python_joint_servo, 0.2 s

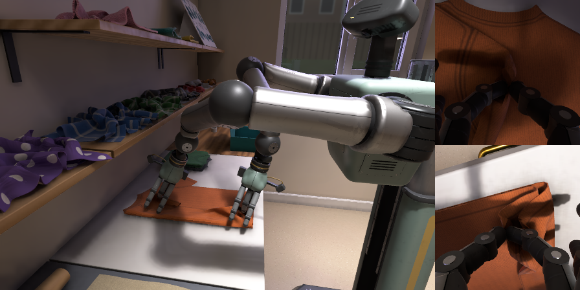R joints 107 -1 -111 120 -68 -9 129, 388 48 802, 24 5 -97, 16 98 9, 0, tips 0 -10 145, 23 78 145, 0 5 147, -23 77 145. L joints 99 10 -115 78 -55 -9 -110, 689 16 802, 43 -7 -90, 0 -100 8, 0, tips 0 11 146, 23 -78 145, 0 -7 148, -23 -78 145. Torso joints 624. Base. Camera 364 789 1268, 15 -93 -32, -99 -17 2
right.servo_j([1.864, -0.018, -1.934, 2.092, -1.188, -0.158, 2.248])
right.gripper.move(0.000)
right.move_thumb(0.000, -0.010, 0.145)
right.move_index(0.023, 0.078, 0.145)
right.move_middle(0.000, 0.005, 0.147)
right.move_ring(-0.023, 0.077, 0.145)
left.servo_j([1.725, 0.170, -2.007, 1.356, -0.966, -0.163, -1.916])
left.gripper.move(0.000)
left.move_thumb(0.000, 0.011, 0.146)
left.move_index(0.023, -0.078, 0.145)
left.move_middle(0.000, -0.007, 0.148)
left.move_ring(-0.023, -0.078, 0.145)
torso.move(0.624)
base.move(0.000, 0.000, 0.000)

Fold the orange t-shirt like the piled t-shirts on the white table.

right.servo_j([1.876, -0.022, -1.942, 2.094, -1.175, -0.152, 2.252])
right.move_thumb(0.000, 0.024, 0.123)
right.move_index(0.023, 0.079, 0.145)
right.move_middle(0.000, -0.040, 0.109)
left.servo_j([1.726, 0.171, -2.007, 1.357, -0.967, -0.162, -1.916])
left.move_thumb(0.000, -0.008, 0.137)
left.move_middle(0.000, 0.020, 0.132)
